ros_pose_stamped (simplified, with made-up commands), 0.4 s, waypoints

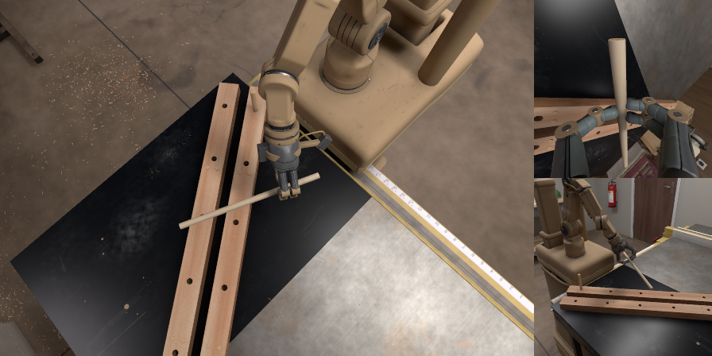R 364 109 146, 36 40 -84, 37 77 52, 6, tips 0 -12 108, 10 9 109, -10 9 109. Camera 494 240 815, -18 -25 -95, -72 70 -5
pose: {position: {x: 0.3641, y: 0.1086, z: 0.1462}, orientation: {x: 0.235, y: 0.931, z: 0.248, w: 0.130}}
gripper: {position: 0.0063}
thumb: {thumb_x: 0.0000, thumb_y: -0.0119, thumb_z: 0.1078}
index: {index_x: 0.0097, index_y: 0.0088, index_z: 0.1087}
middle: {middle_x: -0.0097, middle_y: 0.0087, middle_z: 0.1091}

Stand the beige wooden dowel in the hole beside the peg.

pose: {position: {x: 0.3697, y: 0.0916, z: 0.1923}, orientation: {x: 0.435, y: 0.829, z: 0.342, w: 0.079}}
gripper: {position: 0.0000}
thumb: {thumb_x: 0.0000, thumb_y: -0.0033, thumb_z: 0.1025}
index: {index_x: 0.0097, index_y: 0.0017, index_z: 0.1052}
middle: {middle_x: -0.0097, middle_y: -0.0003, middle_z: 0.1041}
